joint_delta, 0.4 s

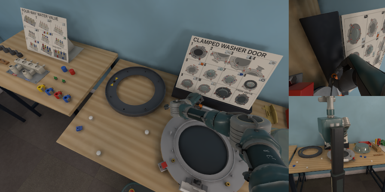R joints 52 23 -101 60 0 -81 80, 606 -258 868, 5 -72 -69, 95 -18 26, 5, tips 16 32 124, 16 59 126, 7 45 63, -10 43 56, -22 42 51. Torso joints 888. Base. Camera 125 6 1599, 56 7 -82, 13 -99 0

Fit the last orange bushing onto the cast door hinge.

R500503500502499500500495t500509498i502490497m500500500r500500500l501500500 B500500500
